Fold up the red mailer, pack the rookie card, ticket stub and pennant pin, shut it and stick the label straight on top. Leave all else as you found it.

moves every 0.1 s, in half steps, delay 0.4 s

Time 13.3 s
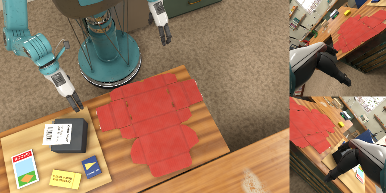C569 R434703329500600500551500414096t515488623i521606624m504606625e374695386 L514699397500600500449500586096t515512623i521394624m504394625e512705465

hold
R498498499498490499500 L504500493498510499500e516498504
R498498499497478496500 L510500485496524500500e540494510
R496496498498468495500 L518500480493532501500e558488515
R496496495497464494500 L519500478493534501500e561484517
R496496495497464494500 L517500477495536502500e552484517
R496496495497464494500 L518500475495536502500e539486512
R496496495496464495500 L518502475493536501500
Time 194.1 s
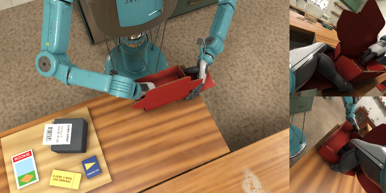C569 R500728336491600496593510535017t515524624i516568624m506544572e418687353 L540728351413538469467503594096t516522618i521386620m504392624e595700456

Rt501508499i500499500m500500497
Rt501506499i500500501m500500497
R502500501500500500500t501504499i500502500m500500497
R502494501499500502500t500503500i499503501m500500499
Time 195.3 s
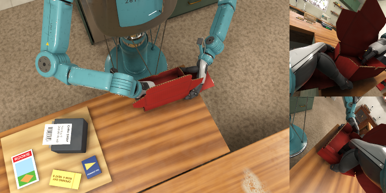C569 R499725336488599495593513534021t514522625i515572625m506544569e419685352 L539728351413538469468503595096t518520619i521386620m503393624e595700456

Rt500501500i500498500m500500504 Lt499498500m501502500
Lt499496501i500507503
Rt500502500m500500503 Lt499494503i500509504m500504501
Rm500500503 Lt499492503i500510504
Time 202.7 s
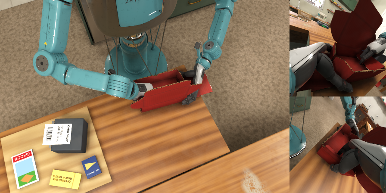C569 R497727336490599497594511531022t515521624i515572626m506544574e416686354 L535729348411537473473504596096t515524616i520380615m504381617e592702452

hold
Rm500500499
Ri500499499
Rt499510498
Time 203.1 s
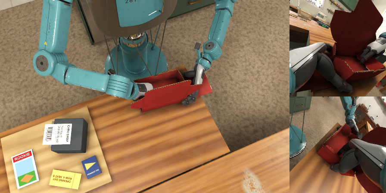C569 R497727336490599497594511531021t515522625i515572626m507544575e416686354 L536730347411537474473504596096t514524616i521380615m504382618e592702451

Ri500499499
hold
Ri500498500m499499500
hold
hold
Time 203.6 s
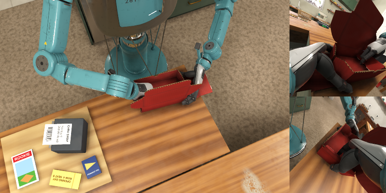C569 R497727336490599497594511531021t515522625i515571625m506544574e416686354 L536730347411537473473504596096t514525616i521381616m504382618e592702451

Rt500511498
hold
hold
Lt501498501
Rm500500499
hold
hold
Ri499499501m501500500
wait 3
Rt500511497i501498499
R502500501
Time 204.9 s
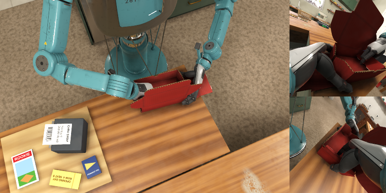C569 R497727336490599497594511531020t515522624i515572626m506544574e416686354 L536730347411537473473504596096t515524616i521381616m504382618e592702451

Rm499499501
R500500500
hold
Rt500511498
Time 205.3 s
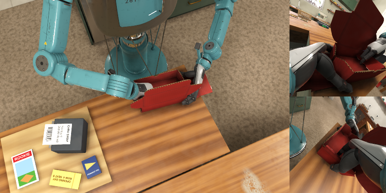C569 R497727336490599497594511531020t515522624i515571626m507544574e416686354 L536730347411537473473504596096t515524616i521381616m504382618e592702451

Ri500499499
Rt500510499
hold
hold
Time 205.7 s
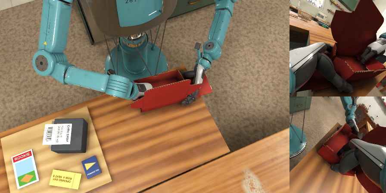C569 R497727336490599497594511531019t515523624i515571626m506543574e415686354 L536730347411537473473504596096t515524616i521381616m504382618e592702451

L498500499
Rm500501500
L500500500
L502500501
Rt500509498i500498500 L502500501
Ri500497500m500499500 L502500501t501498501i499504502
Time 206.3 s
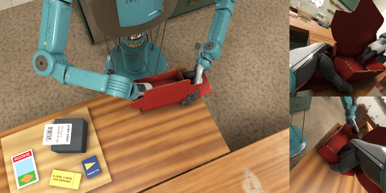C569 R497727336490599497594511531019t515523624i515572625m506543574e415686354 L536730347411537473473504596096t515524616i521381616m504382618e592702451

hold
Rt500507498 Lt501497502i499505503m500502501
Rt500507499
Ri500497500m501499500 Li500505502
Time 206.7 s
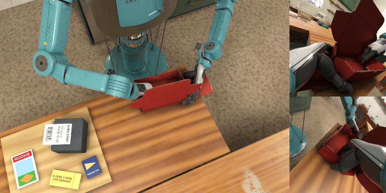C569 R497727336490599497594511531019t515524624i515572625m506544574e415686354 L536730347411537474473504596096t515524616i521381616m504382618e592702452

hold
Rt500507499 Lt500496501
Ri500497500m500499500
hold
Rt500506499 Lt500496502i500505503
Ri500497499 Lt500495502i500507503m500501500
Rm499500499 Lt500495503i500508504m500502501
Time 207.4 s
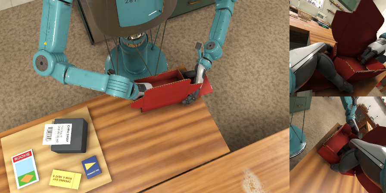C569 R497727336490599497594511531019t515523624i515572626m507544575e415686354 L536730347411537474473504596096t516523616i521382616m504384619e592702452

Rt500502499i500501499 Lt500493503
Rt499494500i499508500 Lt500492503i499508504m500502501
Rt499487500i499516500 Lt501490504i499509504m500503501
Rt500479500i500520500 Lt500490504i499510504
R498500499i501514500 Lt500490504i500510504m500503501
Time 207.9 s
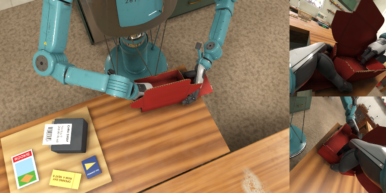C569 R497727336490599497594511531019t515523624i515571625m506543574e415686354 L536730347411537473473504596096t515522617i521383617m504385619e592702452

Rt501490500i501506500 Lt500489504i500510504m500503501
Lt500488504i500510504m500504501
Rm501500501 Lt500487504i499511504
hold
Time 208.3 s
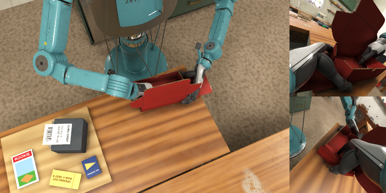C569 R497727336490599497594510531047t515505625i515591626m506543574e415686354 L536730347411537474473504596096t515520618i521385618m504387620e592702452

Lt500486505i499512505m500505502
R498500499501500498500
R496500499502502494500
R494500498503504491500
R494500498503504491500
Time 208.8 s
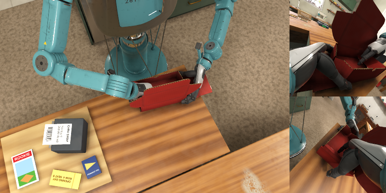C569 R497727336490599497594510531051t515501625i515592626m507543574e415686354 L536730347411537474473504596096t515519619i521385618m504388621e592702452

R494498498503504491500
R492500497503502491500m499499500
R492500497502502490500 Lt500485504i499511504m500505501
R492500497502504490500m499499499
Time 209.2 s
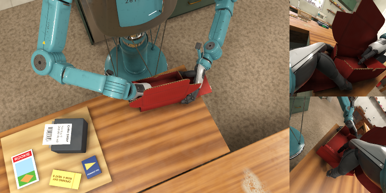C569 R497727335495600499595505530052t515501625i515592626m507544575e413687355 L536730347411537474473504596096t515520619i521385618m504388621e592702451

R492500497503504492500
hold
hold
Rm501498498 Lt500488504i499511504m499507501
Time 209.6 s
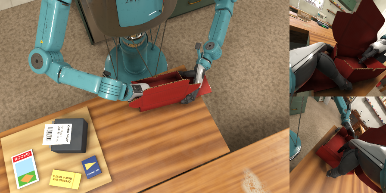C569 R496726335502600500596498528052t515501625i515592626m506544576e410688357 L536730347411537474473504596096t516519619i521385618m504388621e592702451

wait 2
R500494500503500492500m501498498
R502484501504500484500
R502480501506502479500m500498498 Lt498488504i499510504m500506502
R502482501507502475500
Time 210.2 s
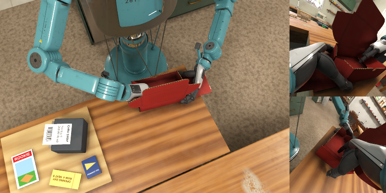C569 R496726335504600501596496527052t515501625i515592626m506544575e409688357 L536729347411537474474504596096t516520619i521385618m504388621e592702451

R502484501508500473500m499501501
R502484501507500475500
R501486503506500477500
R499488502504500476500m500501501
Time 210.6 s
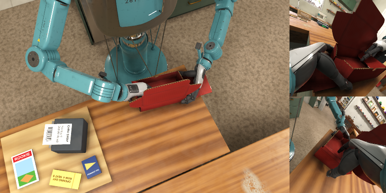C569 R497722336519598506594480526050t515501625i515592626m506542572e406689360 L536730347411537474473504596096t515520619i521385618m504388622e592702452

R498488499504500476500
R498490499506500477500
R500490500506500477500 Li500509503m500507501
R498490499506500479500
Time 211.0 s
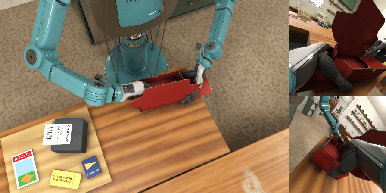C569 R498719336534593510590464525051t515501625i515592626m506543574e403691363 L536730347411537474473504596096t515520619i521385618m504388622e592702452

R498494499505500487500
R499498502502500494500
hold
hold
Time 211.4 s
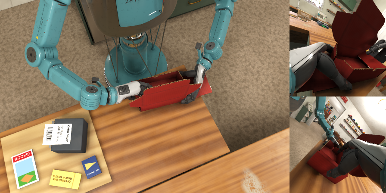C569 R498717336549586514583449523051t515501625i515592626m506544574e402694367 L536730347411537474473504596096t515520619i521386618m504389622e592702452

R500502500
hold
hold
R500502500
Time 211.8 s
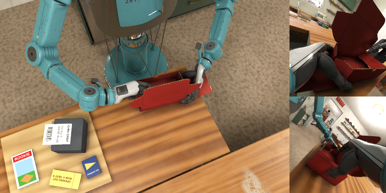C569 R498716336551585514581447523051t515501625i515592626m506544574e402694368 L536730347411537474473504596096t515520619i521386618m504389622e592702452

hold
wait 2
R496502501498500506500t500505500i500495500 Lt501487504i500508503
R489506500498502512500t500510500i500490500
R487506500496502516500t500511500i500489500
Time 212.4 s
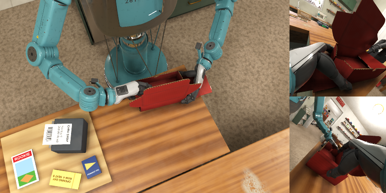C569 R498717336551585514582447523051t515501625i515592626m506544574e402694368 L536730347411537474473504596096t515520619i521386618m504389622e592702451

R485506499496502516500t500510500i500489500
R485506499496502516500t500510500i500489500
R487508500496502516500t500509500i500495500
R494506500497500514500t500498500
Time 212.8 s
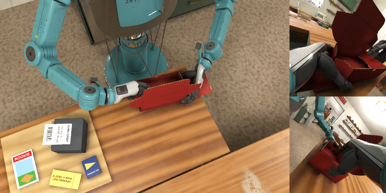C569 R496718336545588512585453523039t515509625i515583626m506544574e401693367 L536730347411537474473504596096t516520619i521386618m504388622e592702451

R502504501497500514500t500503499i500492499m500500499
R506502500495500513500t500501500i500497500m501500500
R506502502496500511500t500504499i500496499m500500499
R504504501498500512500t500511498i501491498m500500498
